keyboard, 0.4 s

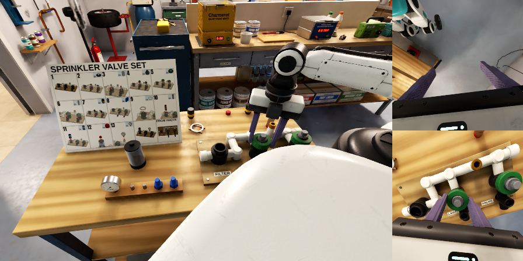R 211 403 401, 0 100 0, 94 0 -35, 57. L -494 150 -244, 0 100 0, -64 0 -77, 128. Base. Head -50 42. Camera 488, 0 67 74, 100 0 0

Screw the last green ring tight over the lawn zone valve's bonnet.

R> e49 x10
